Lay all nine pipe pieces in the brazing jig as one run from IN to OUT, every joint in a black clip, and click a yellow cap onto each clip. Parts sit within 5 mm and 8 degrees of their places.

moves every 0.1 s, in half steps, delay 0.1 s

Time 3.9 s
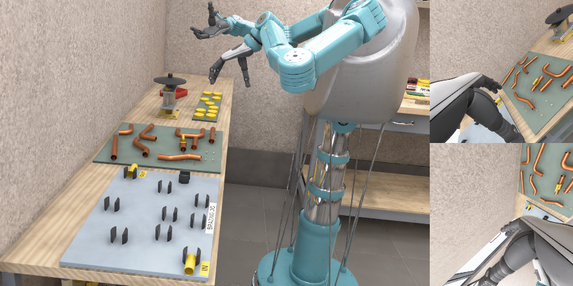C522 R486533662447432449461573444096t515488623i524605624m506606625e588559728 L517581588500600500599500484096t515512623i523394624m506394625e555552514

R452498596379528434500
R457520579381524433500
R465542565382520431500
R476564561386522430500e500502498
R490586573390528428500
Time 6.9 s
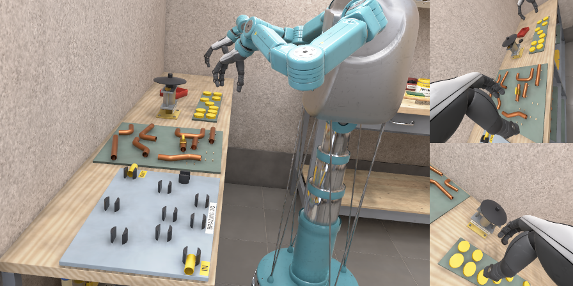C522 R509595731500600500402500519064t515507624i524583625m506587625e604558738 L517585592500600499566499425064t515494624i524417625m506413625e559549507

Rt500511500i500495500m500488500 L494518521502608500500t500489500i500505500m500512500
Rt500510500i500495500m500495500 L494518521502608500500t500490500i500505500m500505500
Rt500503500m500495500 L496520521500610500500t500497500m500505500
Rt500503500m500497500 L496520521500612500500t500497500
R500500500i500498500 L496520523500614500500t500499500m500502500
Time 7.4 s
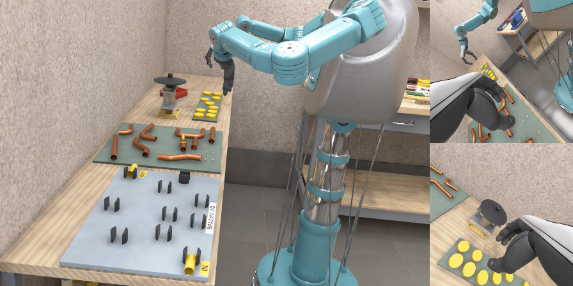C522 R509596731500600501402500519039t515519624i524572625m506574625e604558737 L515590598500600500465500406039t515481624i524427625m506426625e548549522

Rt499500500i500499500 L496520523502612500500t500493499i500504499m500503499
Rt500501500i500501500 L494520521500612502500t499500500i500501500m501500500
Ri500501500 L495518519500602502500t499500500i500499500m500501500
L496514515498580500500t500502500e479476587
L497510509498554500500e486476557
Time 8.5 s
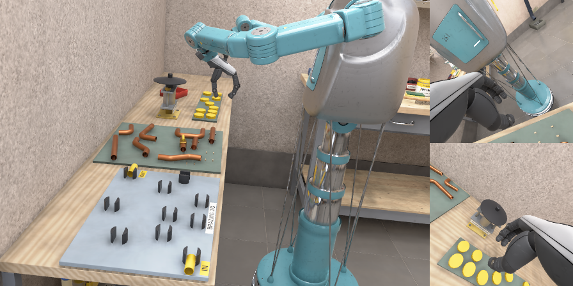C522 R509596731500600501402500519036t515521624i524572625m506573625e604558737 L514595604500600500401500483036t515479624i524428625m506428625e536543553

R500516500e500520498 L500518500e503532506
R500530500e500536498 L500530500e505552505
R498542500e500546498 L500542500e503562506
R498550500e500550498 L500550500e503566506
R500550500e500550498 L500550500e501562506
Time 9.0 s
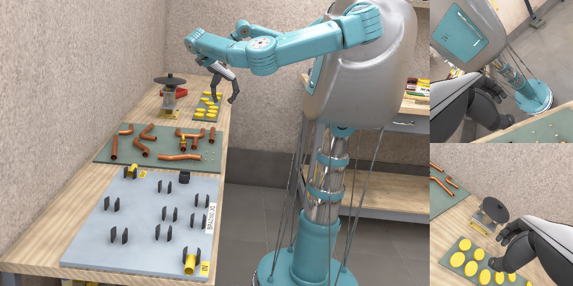C522 R509603732500600501402500519036t515521624i524572625m506573625e604567737 L514603604500600500401500483036t515479624i524428625m506428625e538556554

R500544500e500546500 L502546500e501556504
R500538500e500542502 L500538500e498548502
R500536500e498540502 L500536500e496546501
R500540500e500542502 L500540500500500498500e496548501
R500542500e498544502 L500542500e496552501
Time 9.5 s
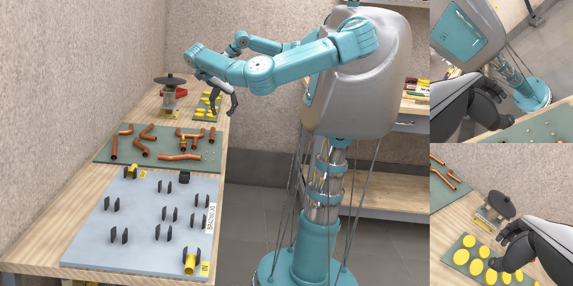C522 R509614731500600501402500519036t515521624i524572625m506573625e604578737 L514614604500600500401500483036t515479624i524428625m506428625e537570554

R500542500e498546502 L500544500e496554501
R500542500e498546502 L500542500e496552499
R500542502e498544502 L500540500e495548497
R500540500e499542504 L500538500e493546495
R500540500e499544504 L500542500e493548495
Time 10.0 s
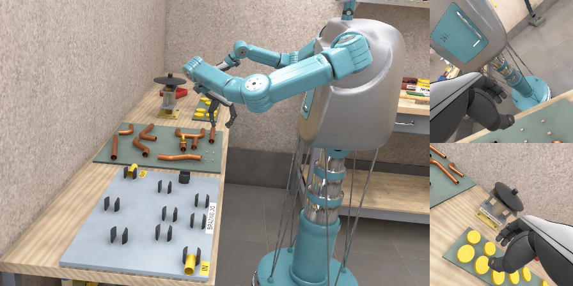C522 R509626732500600501402500519036t515521624i524572625m506573625e604590737 L514626604501600500402501483036t515479624i524428625m506428625e536584554

R500540500e498546502 L500542500e493548493
R500540500e498546502 L500540500e493548493
R500534500e499542504 L500532500e491546493
R500522500e499534506 L500522500e491538493
R500508500e499518504 L500510500500500502500
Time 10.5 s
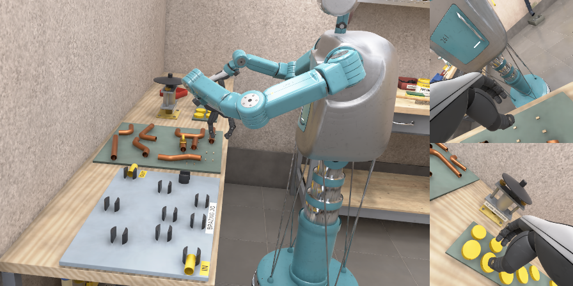C522 R509636732500600501402500519036t515521624i524572625m506573625e603601738 L514635604501600500402501483036t515479624i524428625m506428625e534596552

Re500506500
hold
hold
L500502500
hold
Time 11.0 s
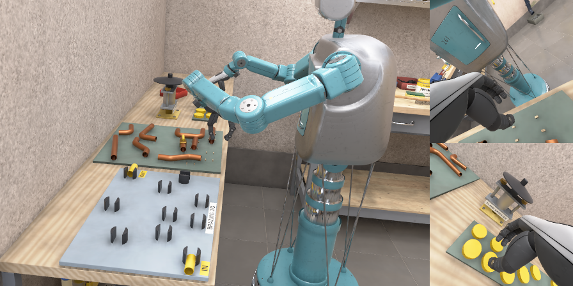C522 R509636732500600501402500519036t515521624i524572625m506573625e603602739 L514636604500600500402500483036t515479624i524428625m506428625e534596551

B502500496
B509501483
B519503465
B528504451
B531503445
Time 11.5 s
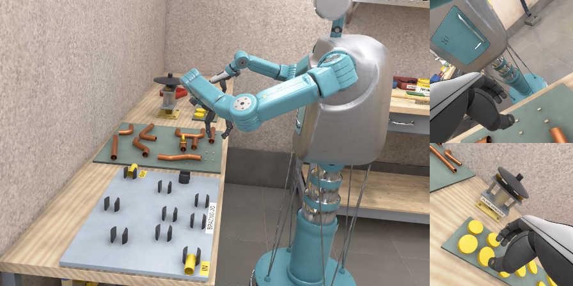C522 R512636740500600501404500526036t515521624i524572625m506573625e607602740 L508636612500600500401500490036t515479624i524428625m506428625e521596560

B528503449
B521502462
B510501481
hold
hold
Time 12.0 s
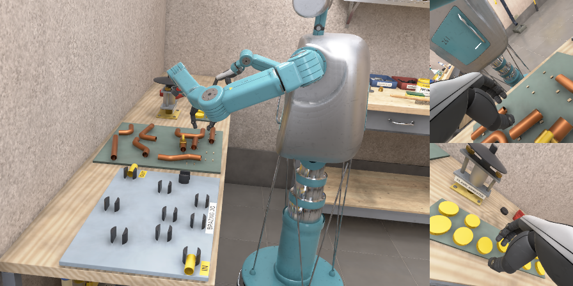C522 R519636755500600500408500540036t515521624i524572625m506573625e613602742 L497636629500600500400500504036t515479624i524428625m506428625e506596574

hold
hold
hold
hold
L478508511500502500500e491478516
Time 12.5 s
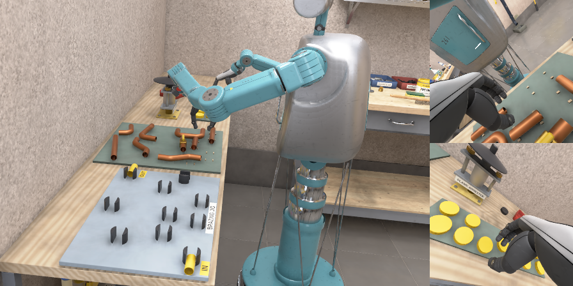C522 R519636755500600501408500539036t515521624i524572625m506573625e613602742 L497636629500600500400500503036t515479624i524428625m506428625e506596573

L459520521e486460534
L464546517e491470532
L484570509t500498500i500502500m500502500e500492522
L494570500t500495500i500504500m500505500e504508516
L498554501i500504500e507512512
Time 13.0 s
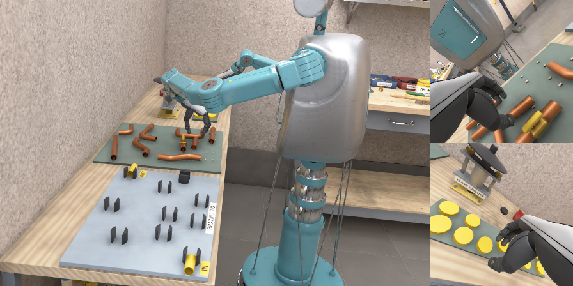C522 R519636755500600501408500539036t515521624i524572625m506573625e613602742 L491647632500600500400500504035t515478624i524428625m506429625e505591580

L500530500t500496500i500504500m500505500
Lt500497500i500504500m500505500
Lt500497500i500504500m500505500
L500500500t500497500i500504500m500505500
Lt500496500i500504500m500505500
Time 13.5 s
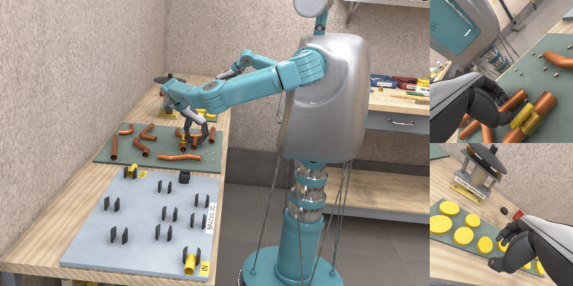C522 R519636755500600501408500539036t515521624i524572625m506573625e613602742 L491652632500600500400500504022t515472624i524435625m506437625e506593581

Lt500499500i500504500m501500500
Lt500501500i500505500
Lt500496499i500501500m500503499
Lt501487497i499504498m499508497
R513500495 L500486500t502480494i498508497m499511496
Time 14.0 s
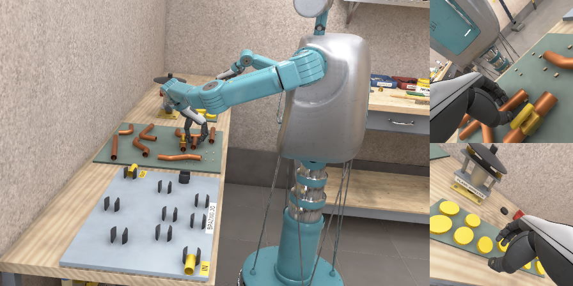C522 R519636755500600501408500539036t515521624i524572625m506573625e613602742 L491652632500600500400500504019t515472624i524438626m507438626e506593581

R535500486 L500462500t502479493i498509496
R555500480 L498434501500498500500i499509497m500510496e483470483
R562500477498502501500 L497414499500492500500t501481494e477454475
R546500481 L492426497500470500500e477454460
R522500491 L486460493499438498500e486478439
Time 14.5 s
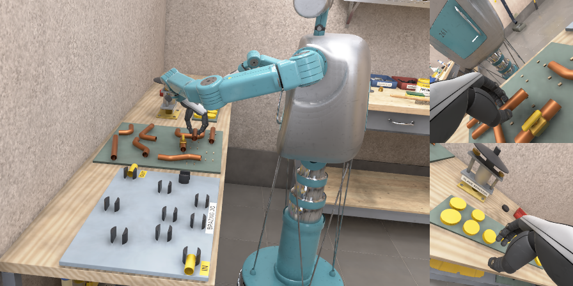C522 R530636751500600500408500540036t515521624i524572625m506573625e626598744 L490638632499600501400499500014t516469624i524439625m507440625e501585575

L484492491499424498500e495502429
L484506491501430497500e504516434
L490508496502452499500e508520456
L495504498500478500500
hold
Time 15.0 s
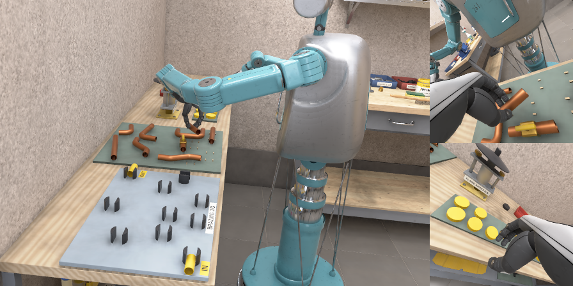C522 R532636750500600500408500540036t515521624i524572625m506573625e626598744 L487636630500600500414500449014t516469624i524439625m507439625e502587562

hold
hold
B500501501
B501506507
B502515519
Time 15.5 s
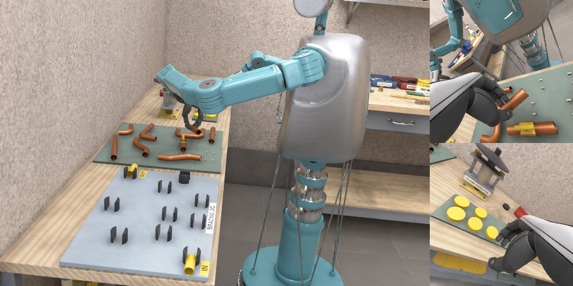C522 R531636750500600500408500540036t515521624i524572625m506573625e625598743 L487636629500600500415500448014t516469624i524439625m507439625e502587560

B503527533
B504538545
B504547555
B504553564
B505558570
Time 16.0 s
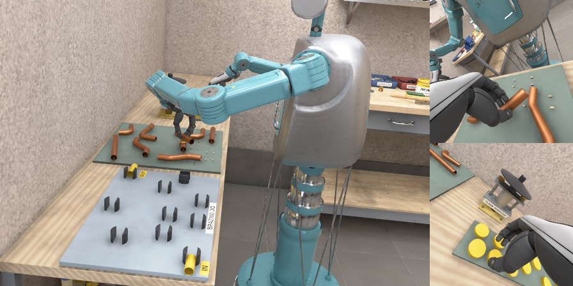C522 R503636718500600500403500525036t515521624i524572625m506573625e593598724 L478636592500600500424500435014t516469624i524439625m507439625e505587522

B505561572
B504561573
B504559571
B504555566
B504549559
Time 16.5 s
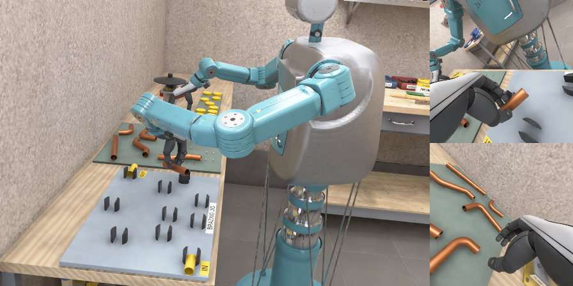C522 R470636661500600500400500500036t515521624i524572625m506573625e559598693 L477636532500600500443500418014t516469624i524439625m507439625e519587476

B504541550
B503531538
B502521526
B501510512
hold
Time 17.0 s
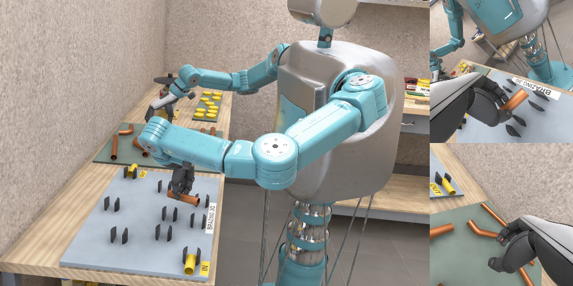C522 R456636616500600500402500482036t515521624i524572625m506573625e538598663 L486636491500600501458501409014t516469624i524439625m507439625e537587443

hold
hold
hold
hold
hold
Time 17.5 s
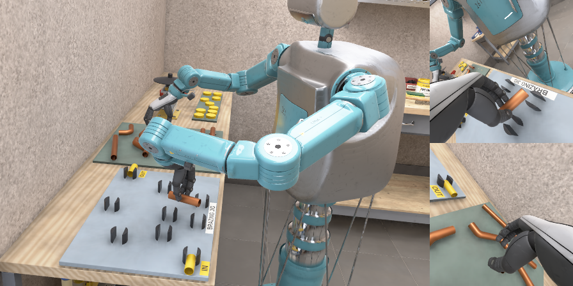C522 R456636616500600500402500482036t515521624i524572625m506573625e538598664 L486636491500600500458500409014t516469624i524439625m507439625e537587443

R475500495 L497500497500482500500
R446500486 L496500491500460500500
R411500477 L491502484500434500500
R387500472 L488500481500414500500
R374500469 L486500479500404500500m499511495
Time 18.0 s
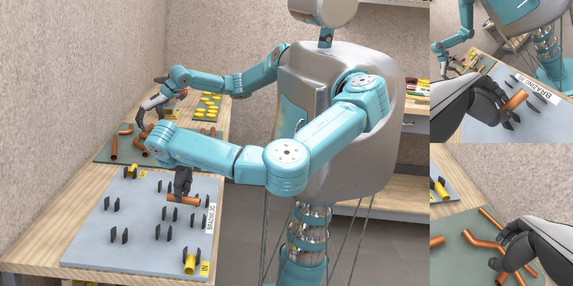C522 R443636613501600500402500482036t515521624i524572625m506573625e525602652 L485636489500600500492500400014t516469624i524439625m507439625e545589435

R376500469 L486500479500400500500e560494447
R399500474 L486498479500400500500
R428500483 L488498481500406500500
R463502492 L491498486502424500500
L494498491502446500500
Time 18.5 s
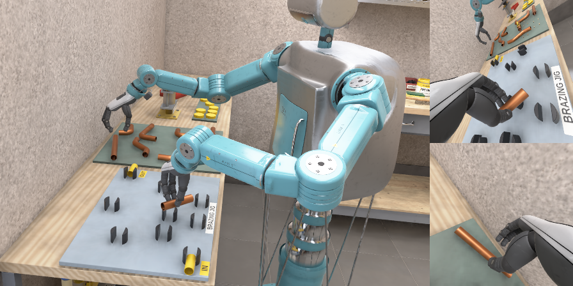C522 R417636606501600500402501482036t515521624i524572625m506573625e508599634 L481636484500600499570499429014t516469624i524439625m507440625e557588426

L497500495500470500500
L498500498
hold
hold
hold
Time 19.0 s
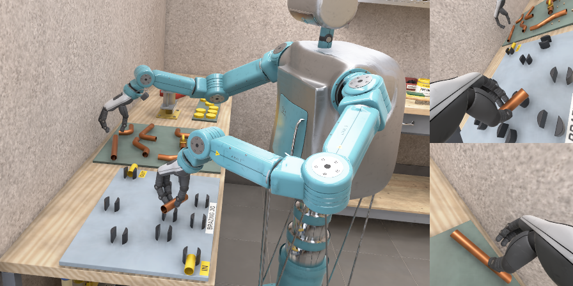C522 R417636606500600500402500482036t515521624i524572625m506573625e508599634 L481636483500600500582500443014t516469624i524439625m507440625e558588425

hold
R500500502
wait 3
R498520500
R498542500
R500558498500498500500
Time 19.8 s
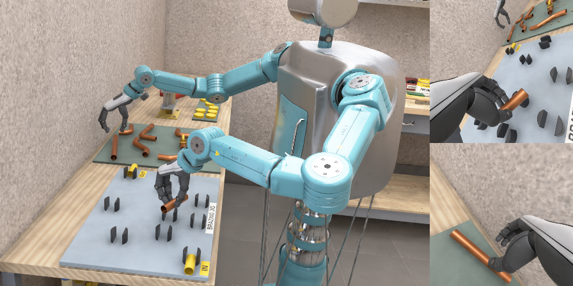C522 R416639606500600500402500482036t515521624i524572625m506573625e508600633 L481636483500600500582500443014t516469624i524439625m507440625e558588425

R500558498t500503500i500497500m500497500
R500550500t500505500i500495500m500495500
R500538500t500505500i500495500m500495500
R500522500t500505500i500495500m500495500
Rt500504500i500495500m500495500
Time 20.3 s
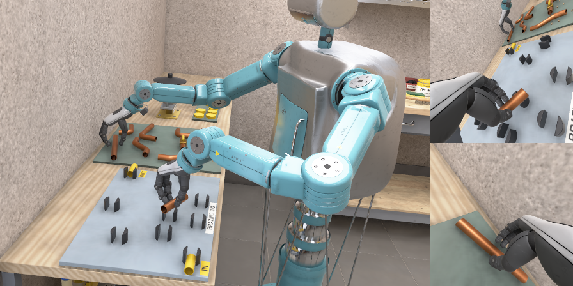C522 R416651606500600500402500481028t515525624i524568625m506568625e509603631 L480636483500600500582500443014t516469624i524439625m507440625e558588425

Rt500504500i500495500m500495500
Rt500505500i500495500m500495500
Ri500495500m500495500
Rt500504499i499498499m500498499
Rt501512496i499495498m500495497
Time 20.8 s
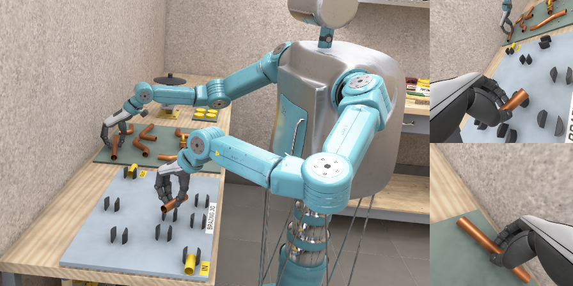C522 R416652606500600500402500481018t515529625i524562626m506562626e509603631 L481636483500600500582500443014t516469624i524439625m507440625e558588425

Rt502520493i498492497m500492496
Rt502521493i499491497m500491496
R500488500i498489497m499490496 L498500498500492500500
R500466500m499490496 L497500495502478500500
R500442498t501515495 L495500493500460500500
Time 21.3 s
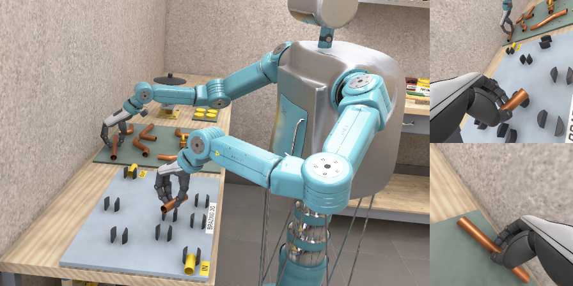C522 R416650606500600500402500481003t516539622i523557624m506558624e509603632 L480636482500600500585500447014t516469624i524439625m507440625e558588425

R501422494t500504499i500498500m500498500 L492500488500442500500
R508424473500504500500t500504499i500497499m500499500 L490500488500438502500
R513448458t499492504i501501501m501502503 L494500491500456502500
R509480467t499494504i501499502m501501503 L497500497500480500500
Rt499496503m501500502
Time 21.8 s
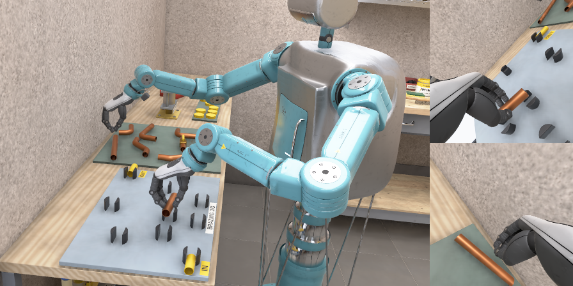C522 R418634600500600500401500483000t516542622i523555624m506554624e508600632 L479636480500600500599500486014t516469624i524439625m507440625e558592427

Rt500502501i501496500m500497501 L500498500
Rm500498500
Rt501506498i499496499m500497499 L500500500
R498502508t500502499i499500500m500501499 L495500495500496498500
R494506519t500491500i502512501m500510500 L490500488501490494500
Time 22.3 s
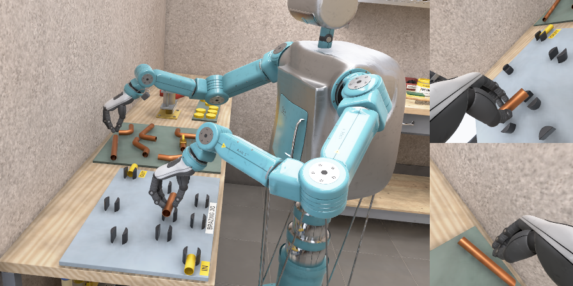C522 R418634600500600500401500483000t515542624i524552625m507552625e508600632 L479636480500600500599500487014t516469624i524439625m507440625e557592427

R492510529t500482501i501516500m500513500 L492498488
R492510529t500481500i500516500m500516500 L497498495500496498500
R496506520500498500500t500487500i499512499m500512500
R498502508 L500500500
Ri500503500
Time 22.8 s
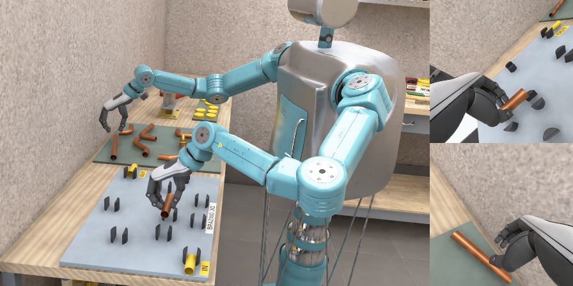C522 R417636606500600500402500482032t515523624i524570625m507570625e508599633 L477636478502600501600498492014t516469624i524439625m507440625e556591428

hold
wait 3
R500500498
hold
hold
R500522500
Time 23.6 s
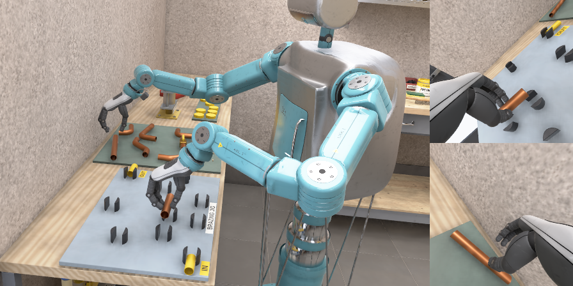C522 R417636606500600500402500482035t515521624i524572625m507572625e508599633 L477636478502600501600498492014t516469624i524439625m507440625e556591428

R500544500
R500558500
R500560502t500503500i500497500m500498500
R500552502t500505500i500495500m500496500
R502538500t500505500i500495500
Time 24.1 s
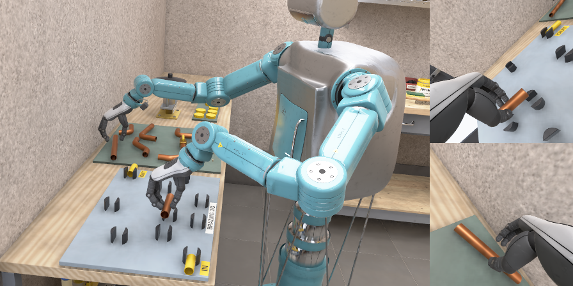C522 R416647606500600500402500482035t515522624i524572625m507572625e509602631 L477636478502600501600498492014t516469624i524439625m507440625e556591428

R500520500t500504500i500495500m500496500
Rt500504500i500495500m500496500
Rt500504500i500495500m500496500
Rt500504500i500495500m500496500
Rt500504500i500499500m500496500
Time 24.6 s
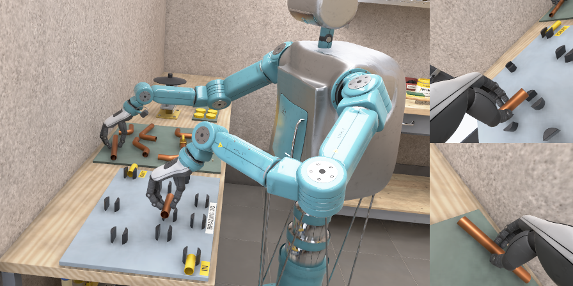C522 R416652606500600500402500482020t515529624i524563626m507565625e510604630 L477636478502600501600498492014t516469624i524439625m507440625e556591428

Rt500499500m500496501
Rt500501499i499498499m500501500
Rt500509497i499493498m500497498
Rt501518495i498490498m499494497
R500488500t502522493i498489497m499491496
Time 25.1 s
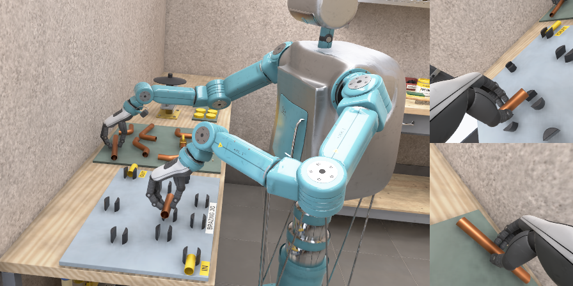C522 R416652606500600500402500482017t515530624i524562625m507562625e510604630 L477636478502600501600498492014t516469624i524439625m507440625e556591428

R500466500t502520494
R500442498t502512496i499492497m500495498
R502422492500502500500t500500501i500499500m500500501
R508424471500504500500t500500501i500498499
R511450457t499493504i501500502m500501503
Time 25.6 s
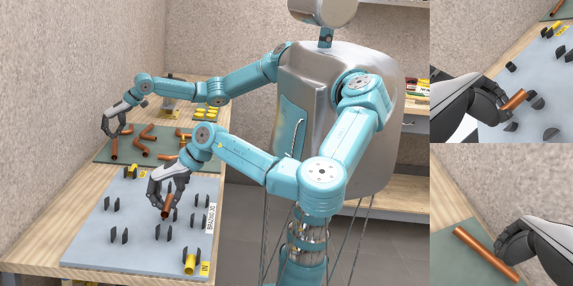C522 R417639605500600500401500483000t516544621i523555624m506556623e508600632 L477636478502600501600498492014t516469624i524439625m507440625e556591428

R509480467t499495504m501500503
Rt499497503i501499502m501498502
R500502500500502500500t500503501i500495500m500496500
Rt500505500m500494500
Rt501510497i499495498m499495498
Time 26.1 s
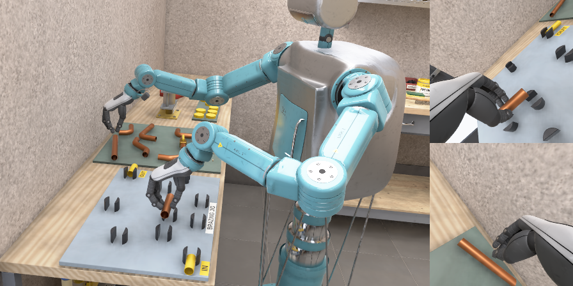C522 R418634600500600500401500485000t515541625i524552626m506554625e508601631 L477636478502600501600498492014t516469624i524439625m507440625e556591428

R499500504t501510496i499496498
R497504516500496500500t501500498i501507501m500505499 L500500500502502498500
R494508527500494500500t500485501i501514501m501514501 L498500500
R491510531500494500500t500480501i501518500m500519501
R492508527500496500500t500481501i499513500
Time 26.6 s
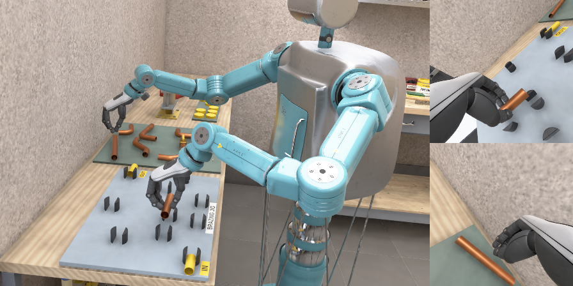C522 R417635603500600500402500482008t515537624i525560626m507561625e508600633 L477636478503600502600497491014t516469624i524439625m507440625e556591428

R497504516t500489500i499509500
Ri499505500
R500500500
hold
hold
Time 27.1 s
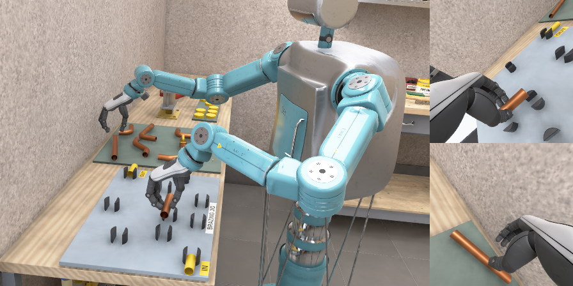C522 R417636606500600500402500481035t515522625i524572626m506572626e508600633 L477636478503600502600497491014t516469624i524439625m507440625e556591428

R500516500
R500538500500498500500
R500554500
R500560500t500503500i500498500m500498500
R500556500t500507500i500494500m500494500
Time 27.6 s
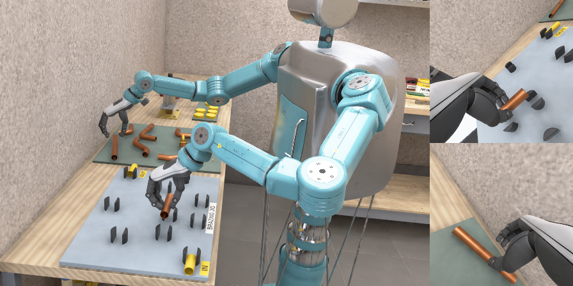C522 R417643606500600500402500480035t515522625i524573626m506572626e509601632 L477636478503600502600497491014t516469624i524439625m507440625e556591428

R502546500i500494500
R500526500t500506500i500494500m500494500
Rt500505500i500493500m500494500
Rt500504500i500494500m500494500
Rt500499500i500493500m500497500
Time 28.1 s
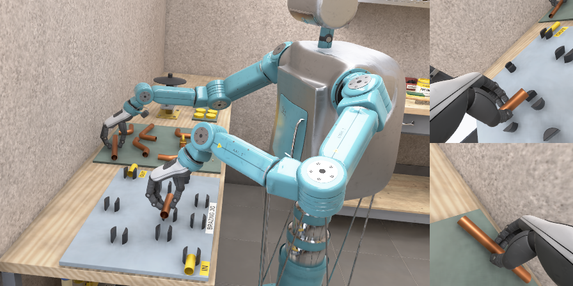C522 R417652606500600500402500480019t515529625i524564626m506564626e510604630 L477636478503600502600497491014t516469624i524439625m507440625e556591428

Rt501508498i500496499m500496498 Lt500481494i498507498
Rt502519494i499492497m500493496
Rt503529489i498489495m500489494
Ri498488495
Ri498487495m499487495
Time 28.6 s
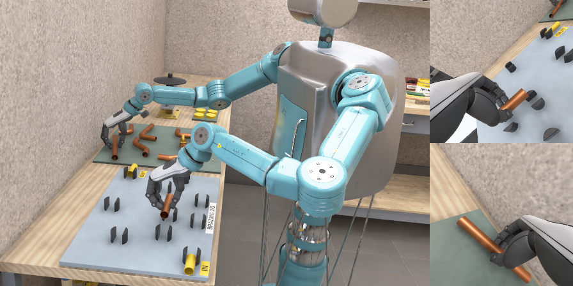C522 R417652606500600500402500480016t516531624i524562626m507562625e510604630 L477636478503600502600497491014t516468624i523439625m507440625e556591428

R500492500
R500472500i497486495 L502506500502502498500
R500446498m499487494 L502508500
R501424494
R505420478500502498500
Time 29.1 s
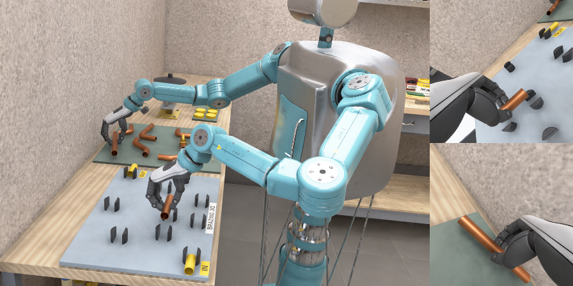C522 R417645606500600500402500480016t516531624i524562626m506562626e509602632 L477637478504600503599496490014t516468624i523439625m507440625e557592428

R513438448500506498500
R522464415500508500500
R529488392500510500500
R534500380500510500500 L500500500
R535506376500512500500
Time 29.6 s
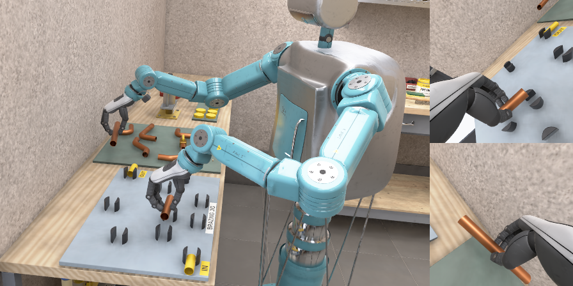C522 R422634587500600500401500487016t516531624i524562626m506562625e507604624 L477637478504600503599496490014t516468624i523439625m507440625e557592428

R533506376500512500500
R533506376500510500500
R533504376500510502500e492504421
R533506376500512502500e495500417 L500500500
R532504378498512500500
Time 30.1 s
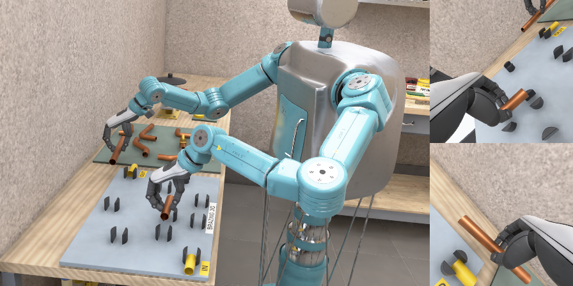C522 R431636554499600500400499497016t516531624i524562626m506562625e506607603 L477637478504600503599496490014t516468624i523439625m507440625e557592428

R534506378498510500500
R530504386500510500500
R525504411500508500500
R517502440500506502500e499480455
R508500473e496486483
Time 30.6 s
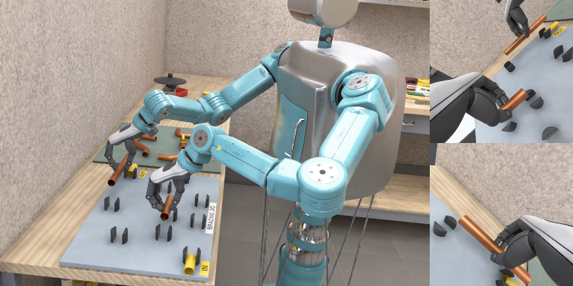C522 R439637526500600500400500506016t516531624i524562626m506562625e507603582 L477637478504600503599496490014t516468624i523439625m507440625e557592428

R502500492500500500500
hold
hold
R500518498500498502500e498504508 L500528498502502500500
R498538498499496504500e497506514 L500554498
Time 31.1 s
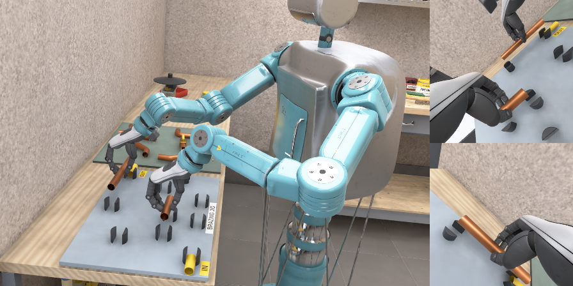C522 R440637524499600500400499507016t516531624i524562626m506562625e507602582 L477637478504600503599496490014t516468624i523439625m507440625e557592428

R500550500500496502500e502510511 L500562498
R500546500 L500552500
R502540500 L502532500
R500534500
R500520500 L500500500
